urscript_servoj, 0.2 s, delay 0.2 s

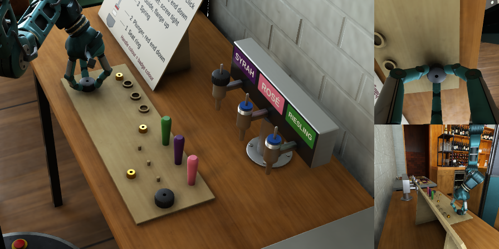R joints -96 8 86 -40 -93 -92, 116 349 29, 0 0 -100, -100 -9 0, 35, tips 0 -26 151, 22 13 151, -23 13 151. Torso joints 777. Base. Camera 709 -799 1010, -20 72 -66, 95 30 4
servoj([-1.6695, 0.1367, 1.5005, -0.6966, -1.6272, -1.6109])
rq_move(194)
set_thumb([0.000, -0.026, 0.151])
set_index([0.022, 0.013, 0.151])
set_middle([-0.023, 0.013, 0.151])
set_torso([0.777])
set_base([0.000, 0.000, 0.0000])

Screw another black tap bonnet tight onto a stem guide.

servoj([-1.6614, 0.1318, 1.5912, -0.7010, -1.6876, -1.6724])
rq_move(219)
set_thumb([0.000, -0.013, 0.146])
set_index([0.004, 0.003, 0.142])
set_middle([-0.005, 0.003, 0.142])
set_base([0.000, 0.000, -0.0002])
